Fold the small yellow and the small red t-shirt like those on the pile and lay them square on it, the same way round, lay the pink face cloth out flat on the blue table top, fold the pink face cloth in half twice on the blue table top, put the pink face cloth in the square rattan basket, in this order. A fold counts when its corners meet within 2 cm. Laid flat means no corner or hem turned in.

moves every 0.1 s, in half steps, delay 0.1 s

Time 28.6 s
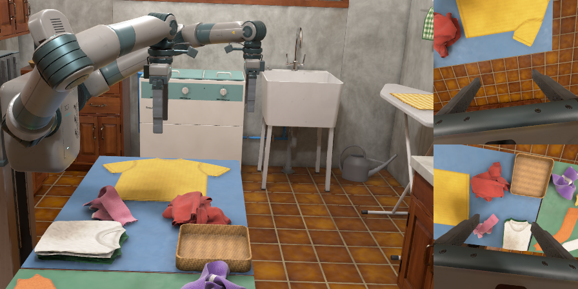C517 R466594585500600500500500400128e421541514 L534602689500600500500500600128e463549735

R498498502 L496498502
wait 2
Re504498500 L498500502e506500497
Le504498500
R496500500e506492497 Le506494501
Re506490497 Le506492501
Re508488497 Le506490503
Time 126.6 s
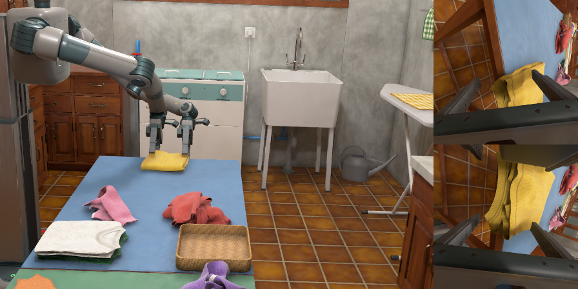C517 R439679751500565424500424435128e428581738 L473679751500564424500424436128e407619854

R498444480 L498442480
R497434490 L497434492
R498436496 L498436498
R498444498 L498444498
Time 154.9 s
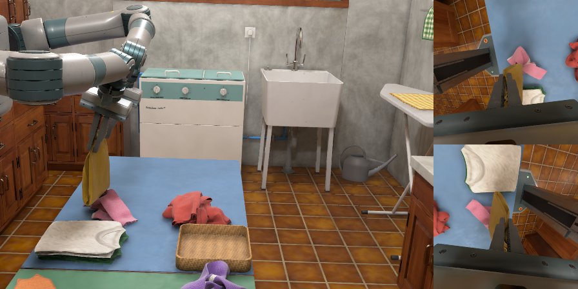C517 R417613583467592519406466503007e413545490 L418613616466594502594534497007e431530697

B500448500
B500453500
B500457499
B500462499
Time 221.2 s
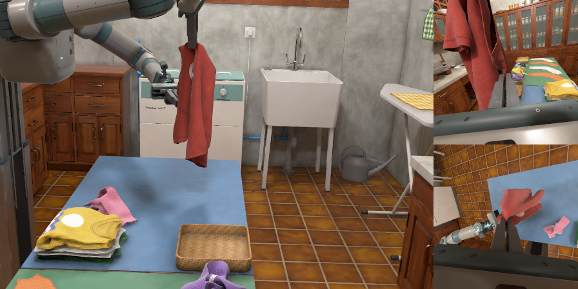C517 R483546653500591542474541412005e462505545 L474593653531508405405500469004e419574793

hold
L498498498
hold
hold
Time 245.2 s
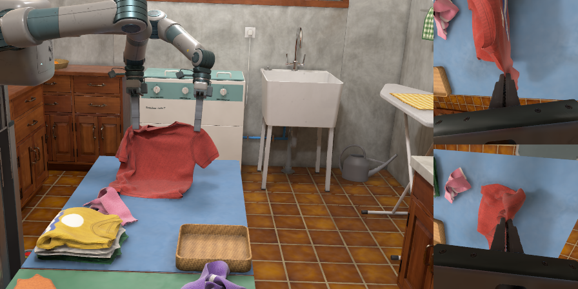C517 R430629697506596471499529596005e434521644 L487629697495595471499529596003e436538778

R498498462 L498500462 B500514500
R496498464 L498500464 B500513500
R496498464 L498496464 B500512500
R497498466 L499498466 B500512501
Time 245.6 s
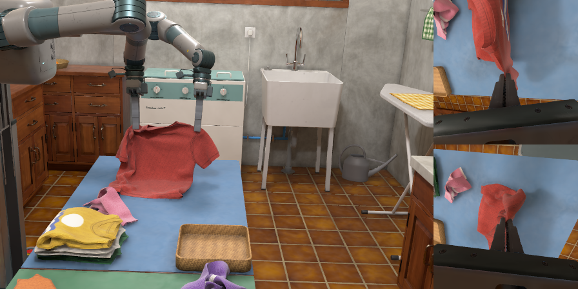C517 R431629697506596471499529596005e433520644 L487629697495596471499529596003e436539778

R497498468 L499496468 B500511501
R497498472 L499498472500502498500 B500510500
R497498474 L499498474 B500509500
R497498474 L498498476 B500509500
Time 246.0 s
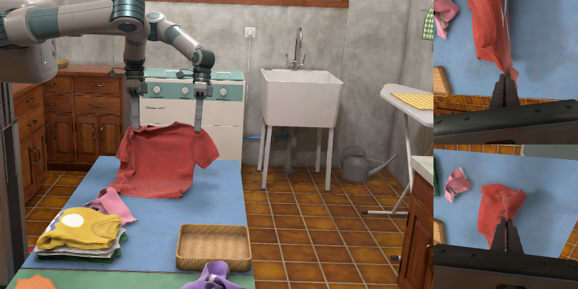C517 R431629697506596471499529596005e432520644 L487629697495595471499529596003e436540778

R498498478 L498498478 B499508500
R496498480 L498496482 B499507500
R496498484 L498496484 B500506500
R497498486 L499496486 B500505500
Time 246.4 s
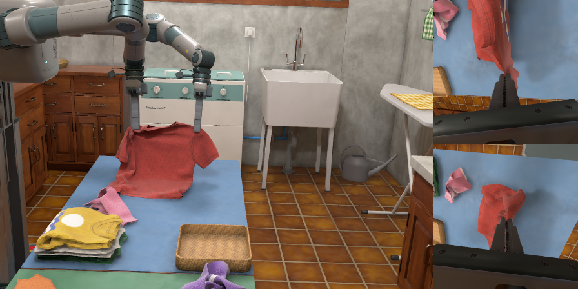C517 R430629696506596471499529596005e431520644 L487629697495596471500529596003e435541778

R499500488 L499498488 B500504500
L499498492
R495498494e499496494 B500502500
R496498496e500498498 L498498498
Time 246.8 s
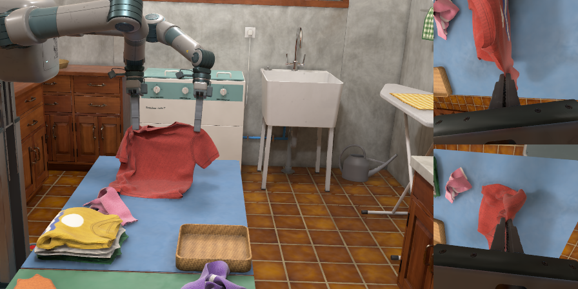C517 R431629696506595471499529596005e431520643 L487629696495596471500529596003e435541777

Re500498500 L498498500
hold
hold
hold
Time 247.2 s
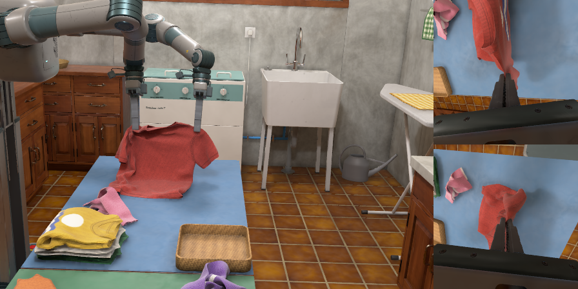C517 R430629696506595471499529596005e430519644 L487629696495596471500529596003e435541777

L496498502
hold
hold
hold
R497502506498500500500 L499502506
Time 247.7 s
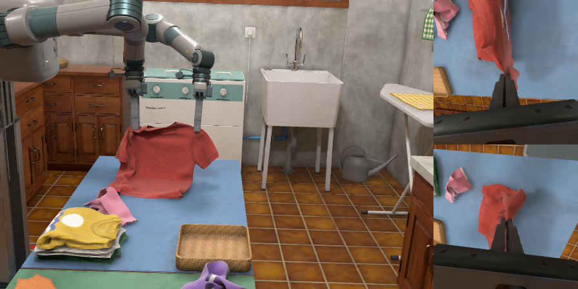C517 R430629696506595471499529596005e430519644 L487629696495596471500529596003e435541777

R497508512496502500500 L499508512498500500500
R496520524494502501500 L498518522494500499500
R497530534490502501500 L497530534490500499500
R497542547488500501500 L497540547488500499500
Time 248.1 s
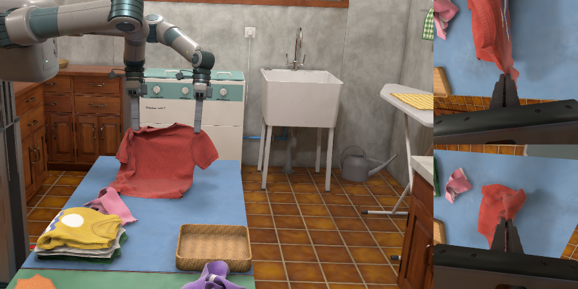C517 R430630697506595470499531595005e431520646 L487630697495595470499530595003e435542779

R497550555486500501500 L497548555486500499500
R496554559486500499500 L498552559484500500500
R496556559486500499500 L496556561484502500500
R496558559484500500500 L498554560484500500500
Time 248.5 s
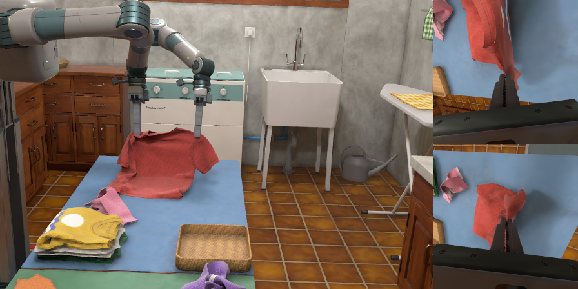C517 R430637704505593463500537593005e435527660 L487637705495593464500536593003e436547790

R496558559484500500500 L498556559484500500500
R496558559484500500500 L498556560486500499500
R496558559486500499500 L498556559484500498500
R496558561486500499500 L498556559484500498500
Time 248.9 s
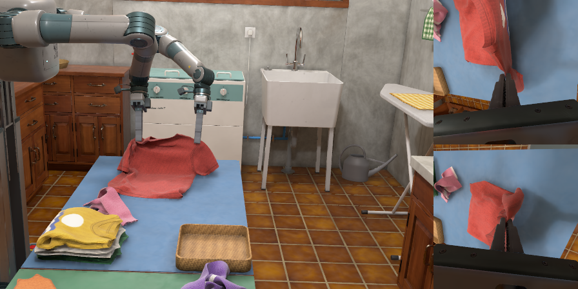C517 R430646713505589455500545589005e437536676 L487646714495590456500544590003e435556801

R496558559486500499500 L498556559484500498500
R496556561486500499500e482582584 L498556559486500499500
R496556561486500499500e478592577 L498554560486500499500
R496554563486500499500e472604565 L498552560486500499500
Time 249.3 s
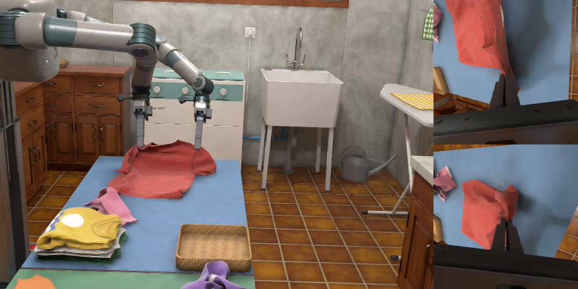C517 R430656723505585448500552585005e435547690 L487656723495586449500552586003e432565811

R496554563486500499500e465606572 L498550562486500499500
R494550565486500499500 L498548564484500500500
R494548565486498499500e454586581 L496548565486500499500
R496542559488498499500e453580571 L498542559486498499500
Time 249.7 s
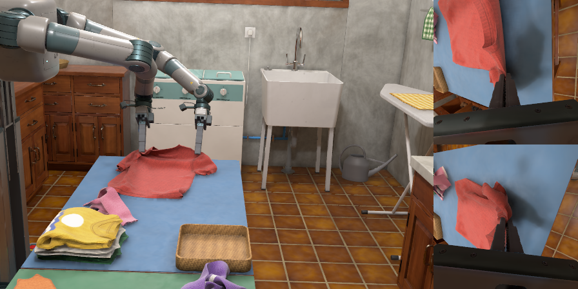C517 R430664733505581441500559581005e430562702 L487664733494581442500558581003e427574818

R495536549490498499500e456570561 L497534549490498499500
R495526535492500499500 L498524536492498499500
R496516522 L498514522
R497508512 L497508512
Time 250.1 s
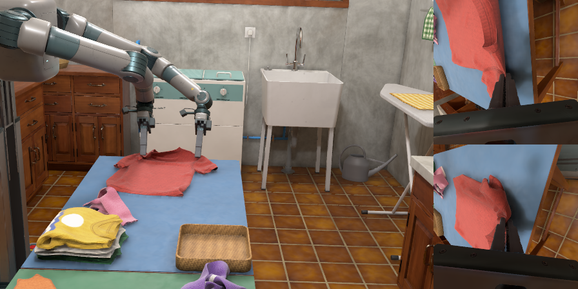C517 R430670741505577436499564577005e424573712 L487670742495577437500563577003e423581823

hold
hold
hold
hold
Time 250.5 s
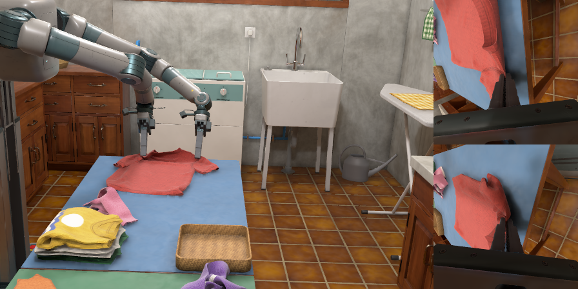C517 R430671743505576435500565576005e422575715 L487672743495577436500564577003e422582824

hold
R497496494 L499492494
R497492490500500500512 L499488488500500500513
R498488484 L498486484
R498486484500500500511 L496486482500500500511
R498486484 L496486482
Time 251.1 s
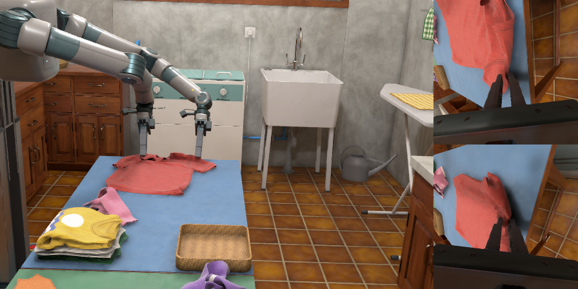C517 R430671742506576436500565576017e423574714 L487671742495577436500564577016e423581823

R499486486500500500512 L498486484500500500513
R497490492 L497488492
R498494500 L496492502
R497496514 L496496517
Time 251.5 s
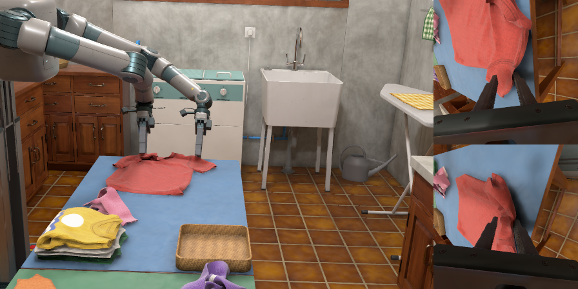C517 R430669740506576436500565576040e424573711 L487669740495577436500564577040e423580823

R499498526 L497496526
R499498528 L497498528
R498498522 L498498522
hold
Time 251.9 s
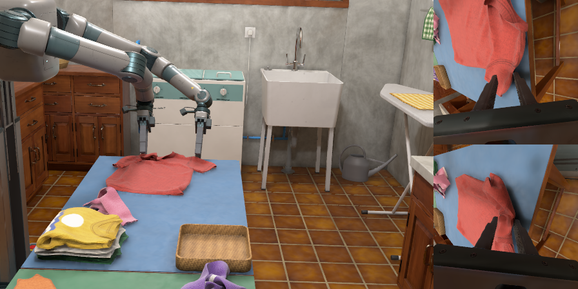C517 R430669744505576435500565576040e423573714 L487668744495577436500564577040e423580825

hold
R498498500
hold
hold
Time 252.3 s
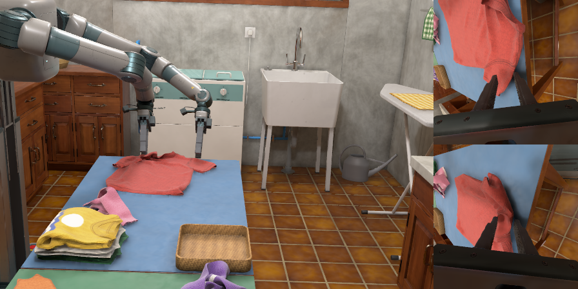C517 R430669745506576435500565576040e422573716 L487669745495576436500564577040e422580826

hold
hold
hold
hold
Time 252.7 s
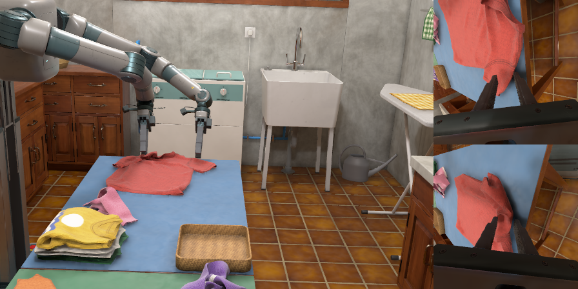C517 R430669745506576435500565576040e422573716 L487669745495577436500564577040e422580826

hold
hold
R498490496504500502500 L496492502502498500500
R497480494508498503500 L496484504504494502500e509480505
R497458492517498508500 L499472510511486505500
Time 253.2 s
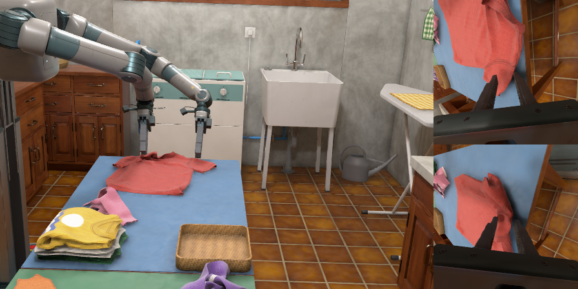C517 R430668745505577436499564577040e422573716 L487668746495577436499564577040e422580826

R495440488525494512500 L500460516515480509500
R496430478532490515500 L498448520521472512500
R495432466534484517494 L494442523524468516497
R495448448532474517500 L490446519524464516500
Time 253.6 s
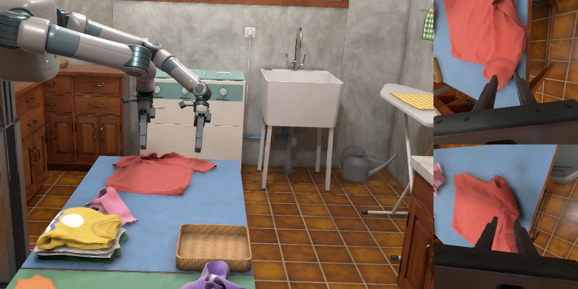C517 R430660743503585447493553584038e428566705 L487663748498582442487557581039e424572830

R495466432528466517496 L483454516524462518495
R496484420526460516500 L474468505522460518500
R496492416524458516496 L468478497520458518496
R495496414522456514500 L463486492518458518500
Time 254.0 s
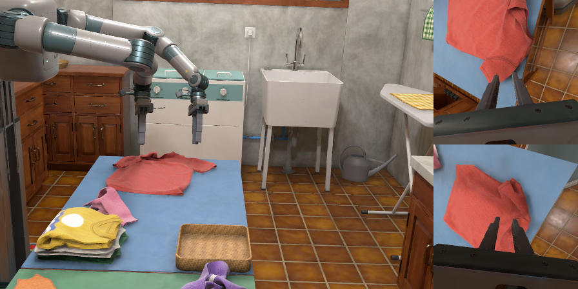C517 R429655733504592462473538588026e434558685 L485656750501588453465545582028e427558833

R495496412522456514495 L463488490516458518495
R495498412522456514500 L461490488516456518500
R495498410522456514496 L461492488516456518495e518442460
R495498412522456514500 L459492488518456518500e518446456
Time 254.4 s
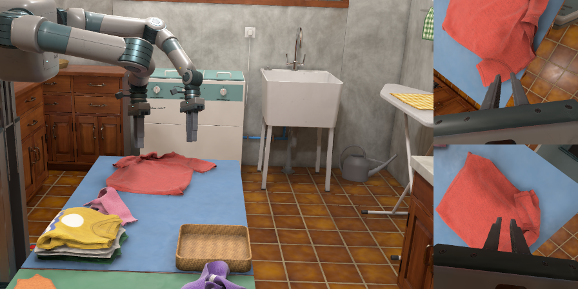C517 R429655720504596474449525583017e435555663 L479655749503592461443533575018e429548830

R493498412522456514497 L459492488518458518496e516458456
R494500416522456514500 L452494487518458518500e512474463
R494502420521454512500 L444498486518458516500e509484471
R495506426517452510500 L434504481517456512500e508498477
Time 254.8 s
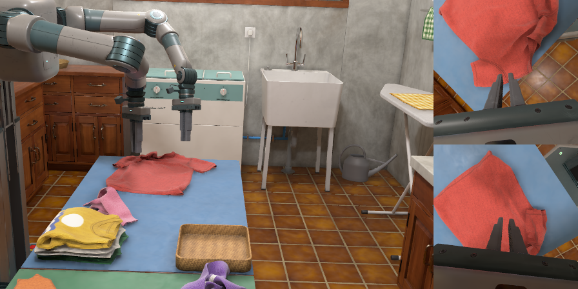C517 R429655706502599486429511570014e431552642 L473654747501596471424520562014e431540824

R495508432511450507500 L426510479519454510500
R498512440508450503500e472486439 L415514474519454508500e505514473
R498516444506450503500 L409516473519454506500e509514467
R497518446506450503500 L403520472519454506500
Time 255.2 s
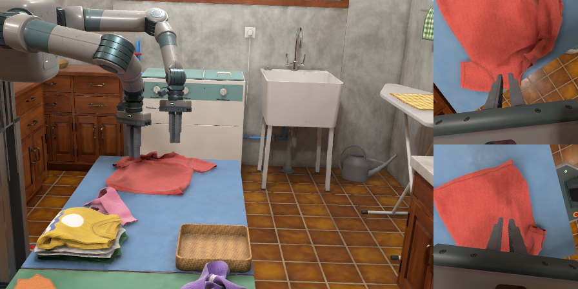C517 R428656695501600494413504549014e425549626 L461656743501598481410510543014e433538820

R499518446506450503500 L402520470519454504500e508532461
R499516446506450501500 L400520470519454506500
R499516446506450501500 L400520470519456506500
R497514454504454502500e469504453 L411518475517460504500
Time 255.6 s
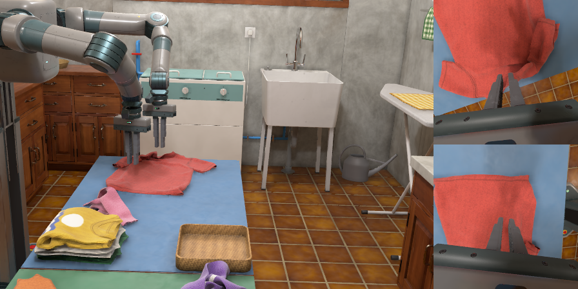C517 R428660687500600497403501523014e421548618 L446659738502600491402503520014e434542814

R496512460504462502500e467514455 L425514477513466505500
R497508470502472502500e475518468 L444510484510474503500
R498506480502482500500e484508480 L461508492
Re493502491 L476502496504490502500
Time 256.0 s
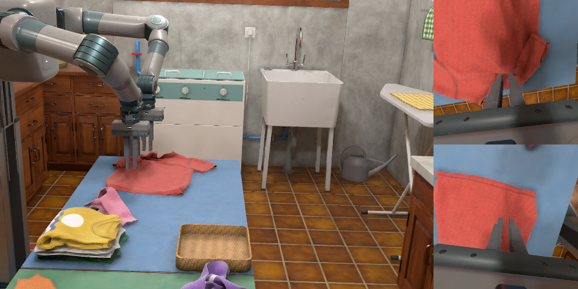C517 R428662680500600500400500503014e416549610 L435662735500600499400500503014e435545806

hold
R498498500500498500500
hold
hold
hold
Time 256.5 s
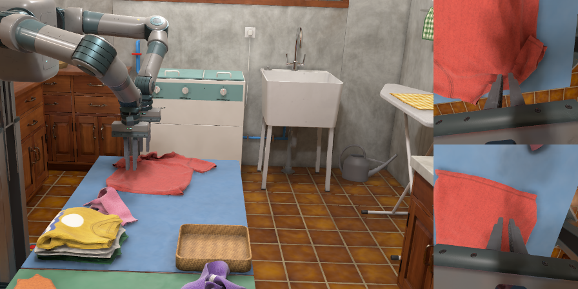C517 R428662679500600500400500500014e415549609 L433662734500600500400500500014e435545804

hold
hold
R498498504 L498500502
R499498506 L498500504
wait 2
L498498504
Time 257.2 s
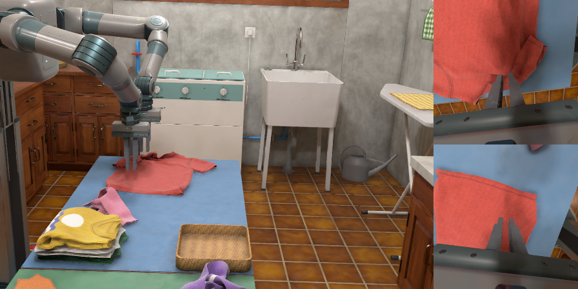C517 R428662680500600500400500500014e415549609 L433662735500600500400500500014e435546804

hold
R496498502 L498498502
hold
R496500502 L498500500
R498504502 L498504500
R498514500 L498512498
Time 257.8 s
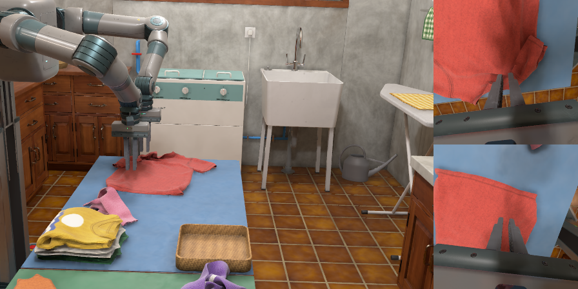C517 R428662680500600500400500500014e415549609 L433662735500600500400500500014e435546804

R498526498 L498522496
R498538498 L497532494
R498548496 L497542492
R500550496 L499544492
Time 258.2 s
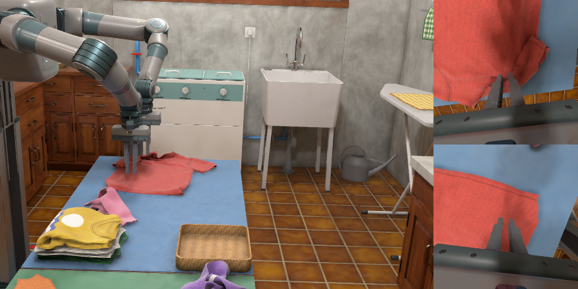C517 R428667680500600500400500500014e415552610 L433666734500600500400500500014e435548803

R498546496 L497542492
R498538498 L499534494
R498528500 L498524496
R498516500
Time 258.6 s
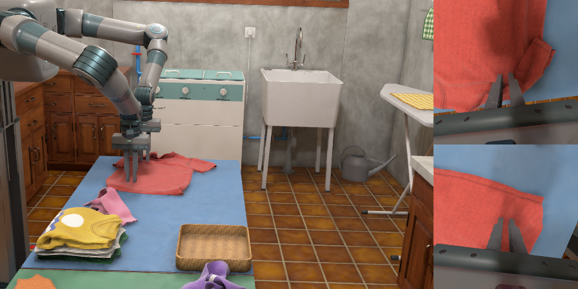C517 R428674679500600500400500500014e415557611 L433672732500600500400500500014e435554801

R498508500 L498506504
L497502510
L498500520
L497500530
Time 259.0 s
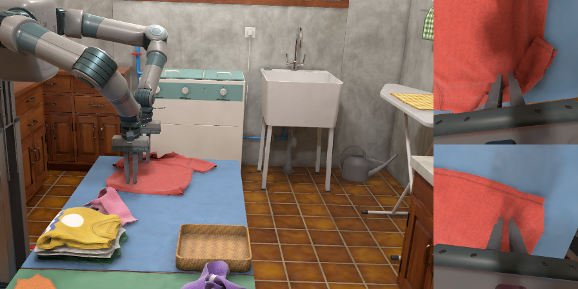C517 R428675679500600500400500500014e415558611 L433674733500600500400500500014e435555801

L496498539
L496498543e493512549
L494498545e490518557
L495500547
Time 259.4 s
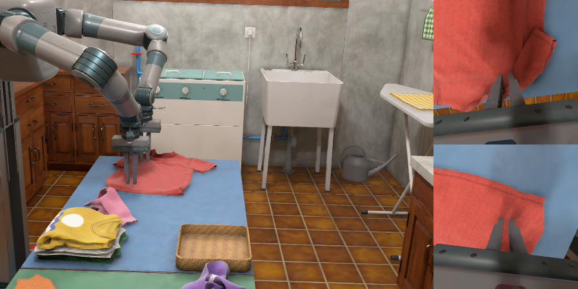C517 R428675679500600500400500500014e415559611 L432674738500600500400500500014e434555805

L495500547
L493500547
L490500545
L490498545
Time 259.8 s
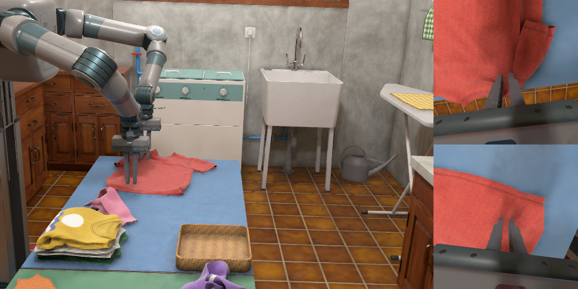C517 R428675679500600500400500500014e414559611 L432674746500600500400500500014e433557814

L488500545
L488500545
L488500545e483514552
L488500545e480520556
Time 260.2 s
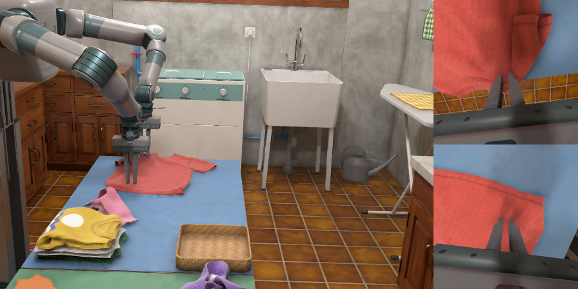C517 R428675679500600500400500500014e415559611 L430674752500600500400500500014e431556820

L486500546
L488500543
L490498537
L491500529
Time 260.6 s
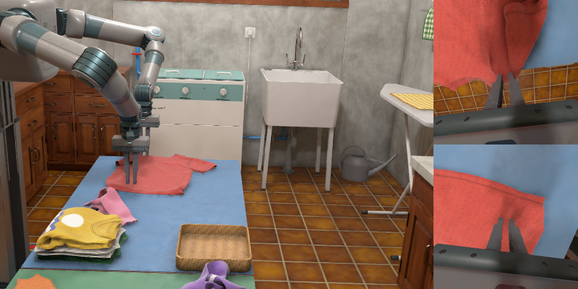C517 R428675679500600500400500500014e415559611 L429674759500600500400500500014e428559829

L494500521
L495490515
L493472513
L493456513
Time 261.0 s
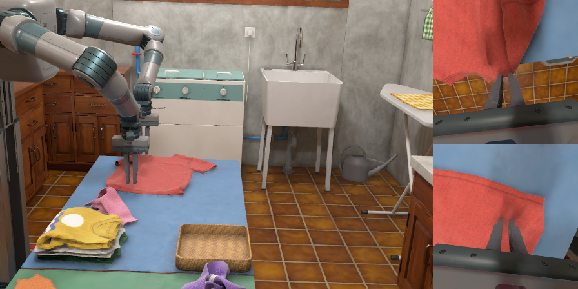C517 R428675679500600500400500500014e415559611 L428674763500600500400500500014e427558832

L493450511
L493456509
L495470507
L496484504
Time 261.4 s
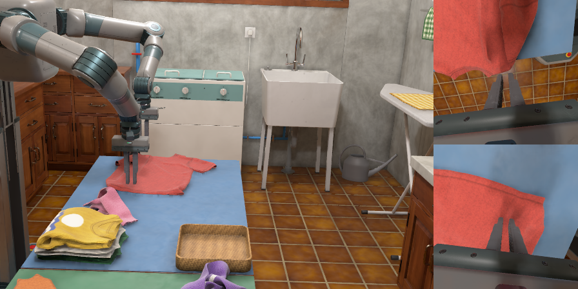C517 R428675679500600500400500500014e415559611 L427667764500600500400500500014e426554835

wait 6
L498500498
hold
hold
hold
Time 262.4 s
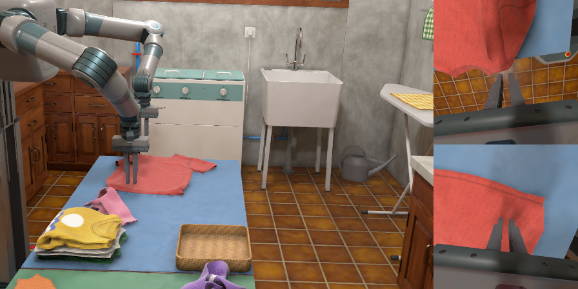C517 R428675679500600500400500500014e415559611 L427666764500600500400500500014e426553836

R498496500 L497494494500500500504
R498488498 L495488486500500500517
R496472496 L491476471
R493456495e499468490 L487468455500500500505e516486464
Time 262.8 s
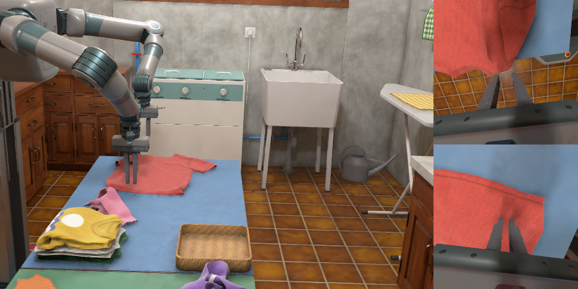C517 R428675679500600500400500500014e414558611 L426665764500600500400500500031e427553835

R487444491 L486468437e523488445
R478442484500500500506 L484474421e527494427
R469452473500502500500 L485486411e526506419
R460464464500506500511 L486496405e525512407
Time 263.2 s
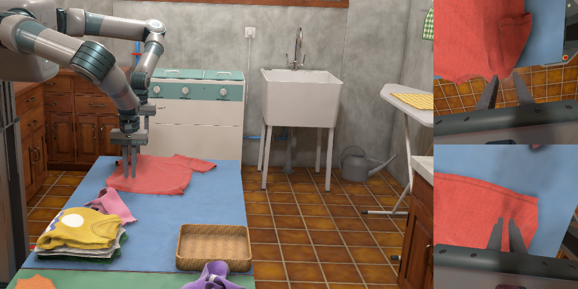C517 R427668678500600500400500500014e413553608 L425661755500600500400500500036e430551828

R451480455500508500500e455500450 L486504401
R445488451500508500504e442516442 L486506401
R447494455498508500500e442524444 L489506411
R454498460498506500500e451518455 L490506425
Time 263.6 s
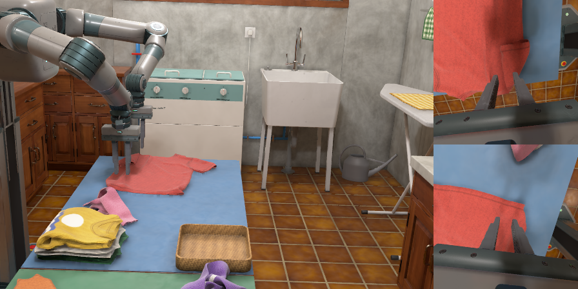C517 R420663671500600500400500503029e407551600 L423661740499600501400499500036e433553813

R467498471e467506469 L493504446
R476498482500504500500 L495502466
R485498491 L496500482
R492498497
